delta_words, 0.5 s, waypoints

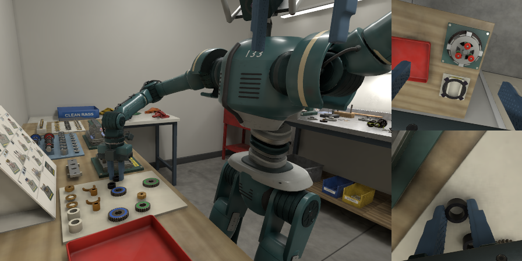R -279 363 782, 0 100 0, 99 0 -13, 26. L 126 -54 325, 0 100 0, 51 0 -86, 110. Base. Camera 379, 1 23 97, 100 -3 0

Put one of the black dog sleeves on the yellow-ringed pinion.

R up 10 away 1 tipaway 0 close 26 L right 0 B500500500
